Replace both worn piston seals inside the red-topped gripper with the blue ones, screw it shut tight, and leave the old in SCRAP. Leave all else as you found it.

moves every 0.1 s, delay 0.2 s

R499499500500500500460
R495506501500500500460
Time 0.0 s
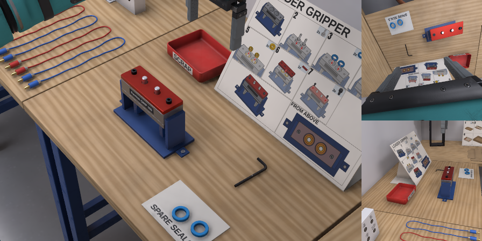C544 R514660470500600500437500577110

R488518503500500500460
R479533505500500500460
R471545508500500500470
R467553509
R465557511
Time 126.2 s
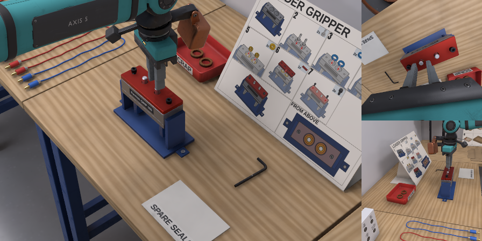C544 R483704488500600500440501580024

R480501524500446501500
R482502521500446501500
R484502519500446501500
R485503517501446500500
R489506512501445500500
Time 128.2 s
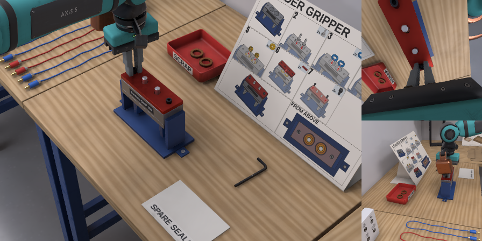C544 R472709502500600500406499465012

R500499500501564499500
R500499499501564499500
R500499499500561499500
R500499499500543500500
R500499499500522500500
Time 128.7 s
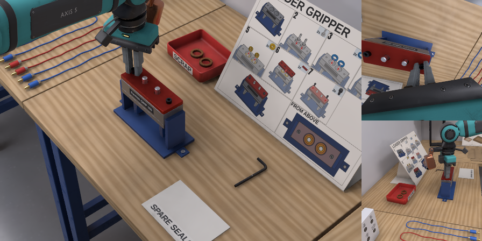C544 R472710502500600500418500557012

hold
hold
hold
R500499499500500499510
R500499499500500500503
R502499502
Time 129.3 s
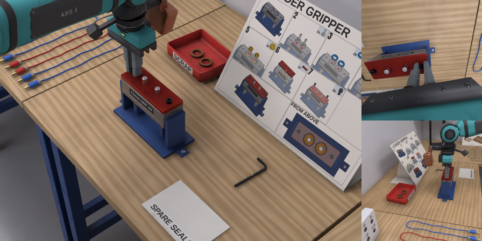C544 R472710502500600500430500572012

R507499507
R506499508
R499499504
R489498496
R484498488
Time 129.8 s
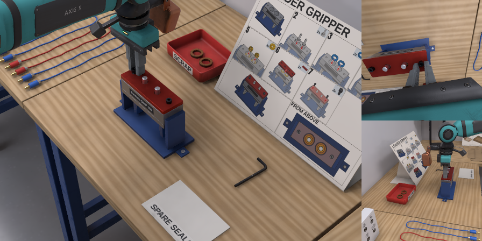C544 R474710504500600500430500572015

R486498486
R492498487
R503499494500500500500
R511499503
R514499510
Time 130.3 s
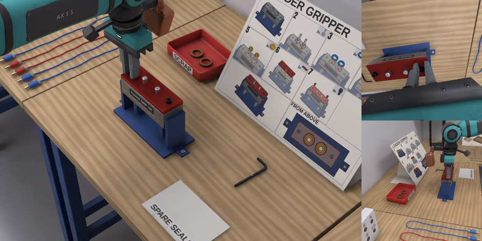C544 R470710500500600500430500572015

R514499514
R506499510
R496499504
R488499496
R484499488
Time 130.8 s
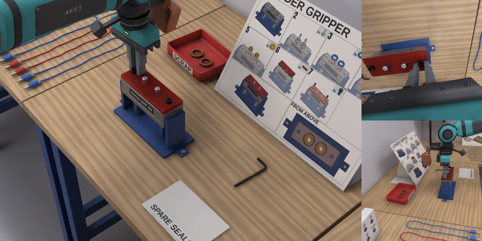C544 R474710504500600500430500572015

R486499486
R492499487
R502498494
R512499503
R515499510
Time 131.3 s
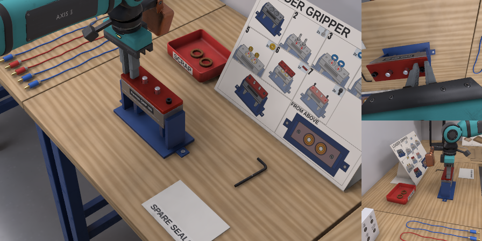C544 R470710500500600500430500572015

R514499514
R506499510
R496499504
R487499495
R484499488
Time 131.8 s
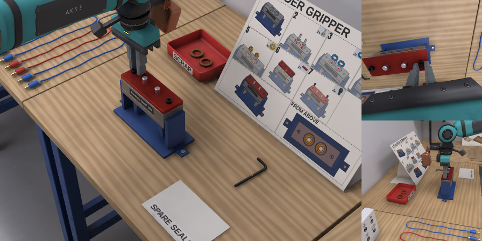C544 R474710504500600500430500572015

R486499486
R493499488
R503499495
R512499503
R514499510
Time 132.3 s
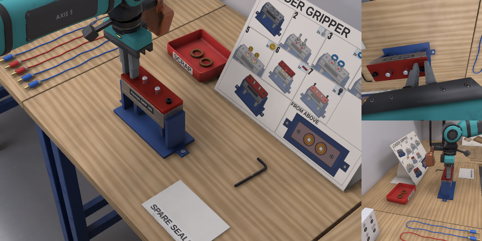C544 R470710500500600500430500572015

R513499513
R506499510
R496499504
R488498496
R484498488
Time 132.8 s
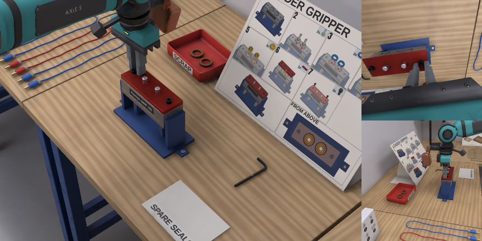C544 R474710504500600500430500572015

R486498486
R492499487
R503499495
R512499503
R515499510
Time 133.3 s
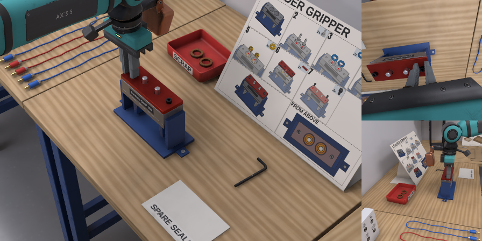C544 R470709500500600500430500572015

R513500513
R506500510
R496499504
R488498496
R484498488
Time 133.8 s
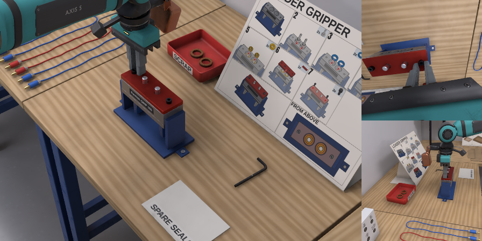C544 R474710504499600500430500572015

R486498486
R492499487
R503499495
R512499503
R515499510
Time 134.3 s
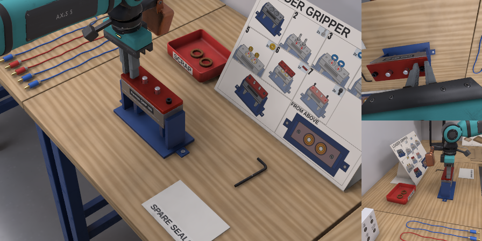C544 R470710500500600500430500572015

R513499514
R506499510
R496499504
R488499495
R484499488
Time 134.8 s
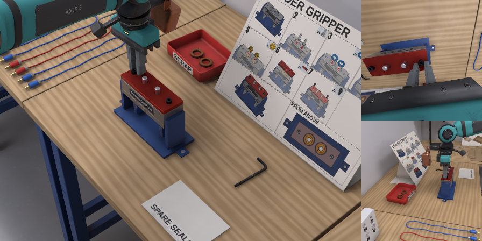C544 R474710504500600500430500572015

R486499486
R492499487
R502498494
R512499503
R515499510
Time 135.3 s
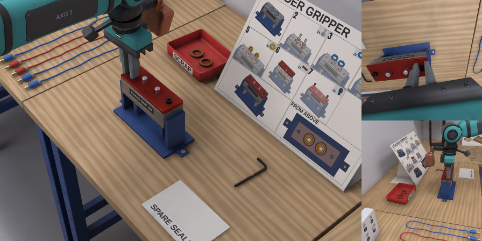C544 R470710500500600500430500572015

R514499514
R506499511
R496499504
R490499497
R492499492
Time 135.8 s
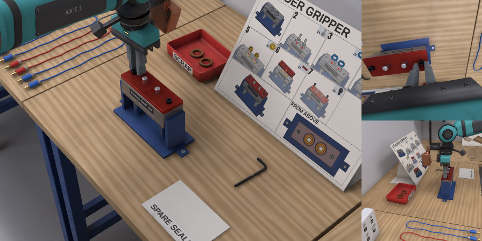C544 R474710504500600500430500572015

R495499492
hold
R499499497
hold
hold
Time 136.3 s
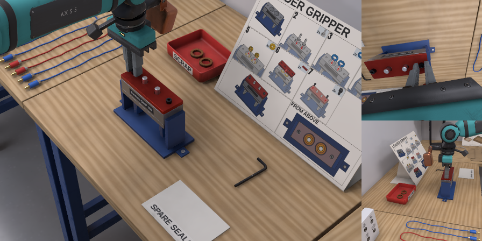C544 R472710502500600500430500572015

hold
R500499500500511500485
R500499500500525500500
R500499500500544500500
R500499499500496500500
hold
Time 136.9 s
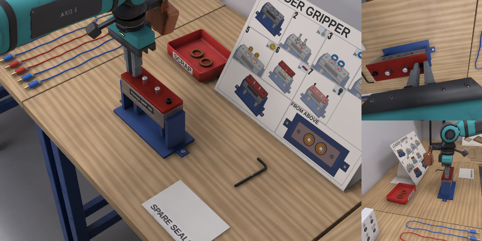C544 R472710502500600500443500582012

R499499499
hold
hold
hold
hold
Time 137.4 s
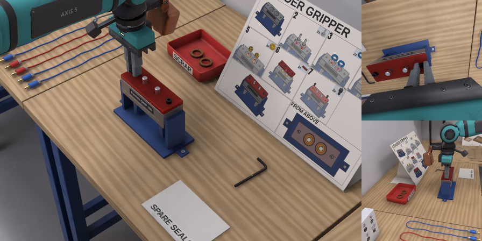C544 R472710502500600500436500577011

hold
R499499499500500500519
hold
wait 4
R500486499500501500520
R503475497501505500500
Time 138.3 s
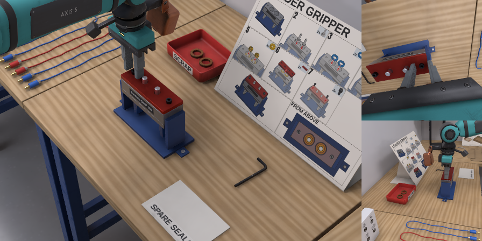C544 R472710502500600500436500577030

R514470487501520500500
R527476476501538500500
R539487466500553500500
R544494463500560500500
R546501461499563500500
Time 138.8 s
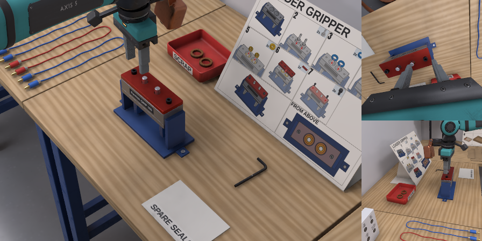C544 R476702499500600501452499588050

R546506461499563500500
R545511462499564500500
R544515462499564500500
R543519462499564499500
R543522463499563499500
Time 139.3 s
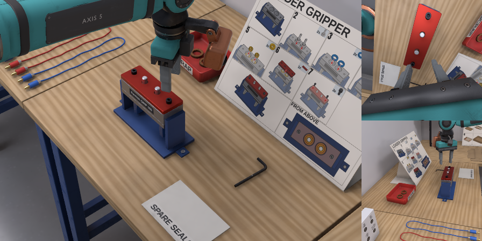C544 R497703482499600501549499587050

R542524464499563499500
R543524464499564500500
R542524463499564500500
R543524463499564500500
R542524464499563500500
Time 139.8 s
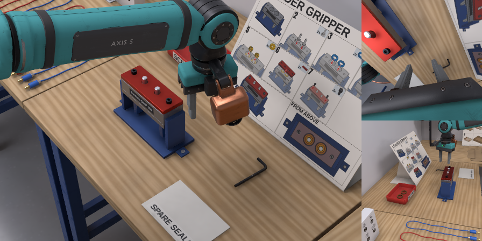C544 R513711468500600501598500520050

R541524465499562500500
R536521469499554500500
R528516475499543500500
R517508485500526499500
R507503493500512499500
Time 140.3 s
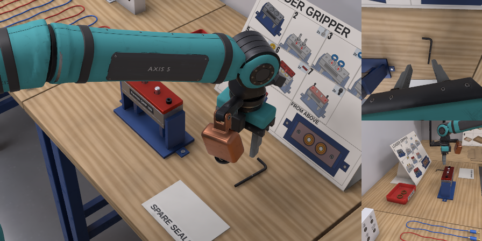C544 R531722453499600500574501433050

hold
hold
hold
R499499500500500500500
hold
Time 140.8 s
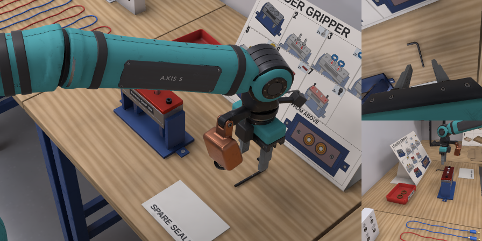C544 R536725449500600500557500418050

hold
hold
hold
hold
hold
hold
R498498501
hold
hold
R499499500
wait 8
R498507501500500500475
R498516501
R498526502
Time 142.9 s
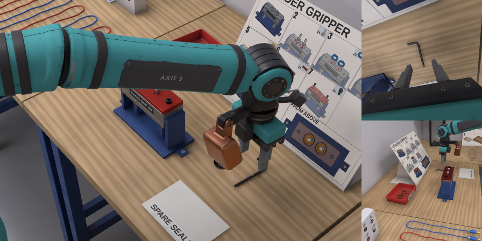C544 R536725449500600500557500418050

R498528501
R498528500
R499525500
R499520500
R499513500
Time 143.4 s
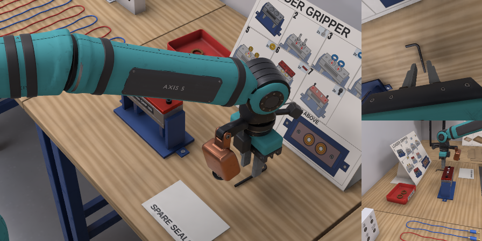C544 R535734449500600500557500418025

R499506500
hold
hold
hold
R499499500499500500475
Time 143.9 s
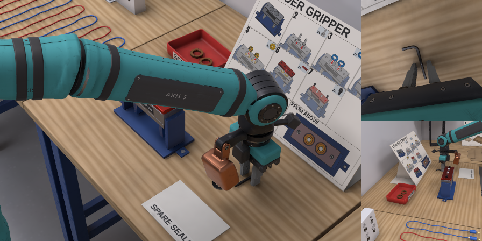C544 R536740449500600500557500418025

hold
hold
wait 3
R499493500
R498488500
R499482500
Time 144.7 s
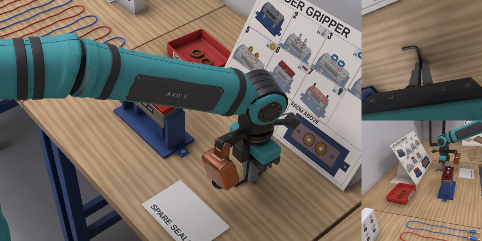C544 R536740449500600500557500418006

R499481500
R500478500
R499475500501498500500
R498472501505491503500
R496470502510481506500
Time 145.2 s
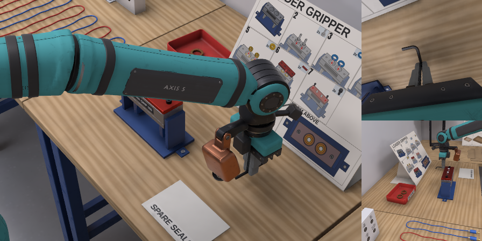C544 R536733449500600500557500418006

R495469504516469509500
R493469507521462509500
R491469509525458507500
R490469510529458504500
R488469511531459500500
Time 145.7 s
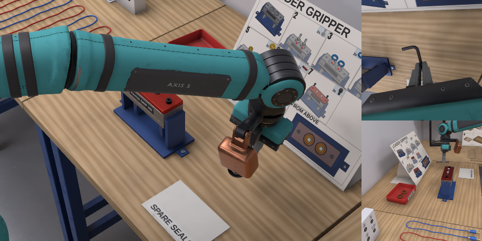C544 R534721451487598517582520446006

R487470513533461496500
R485471516535463492500
R483472517536465489500
R481473518537467486500
R480474518538470483500
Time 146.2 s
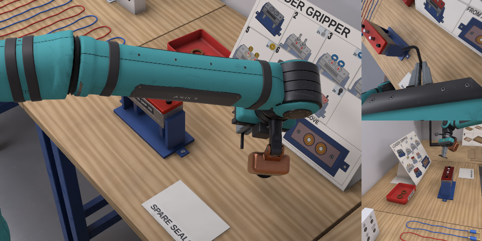C544 R529708457471583547596526514006

R480476519539473479500
R479478520539476476500
R479480520539479473500
R478481520538482471500
R478484520538485469500
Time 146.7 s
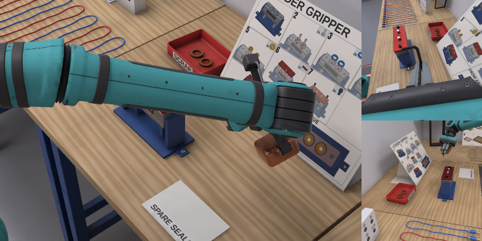C544 R521698465465558574580478556006

R477487521538488468500
R478490520537492466500
R479492519536495464500
R480496518535498463500
R481500516533500464500
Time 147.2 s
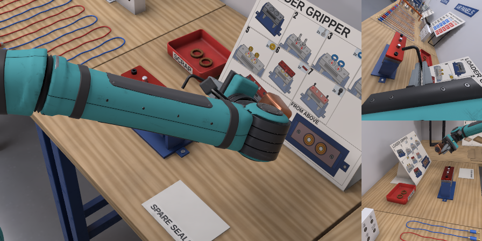C544 R512692474468527591543419539006

R483505514526502471500
R485507512518503480500
R489508509509502490500
R492509505
R496510502
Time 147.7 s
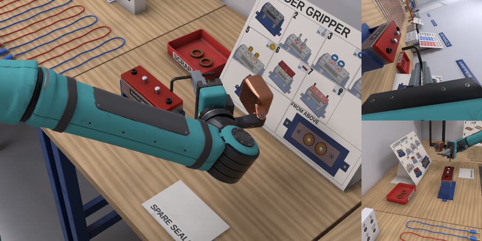C544 R505694480476500597501400500006

R497509501
R498506501
hold
hold
hold
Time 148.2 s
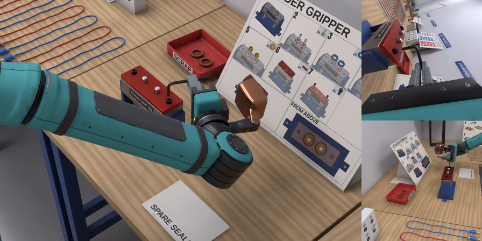C544 R504697481476500597500400500006

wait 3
R499502500
R499505499
R499507499
R499507499
R499506500
R499505500
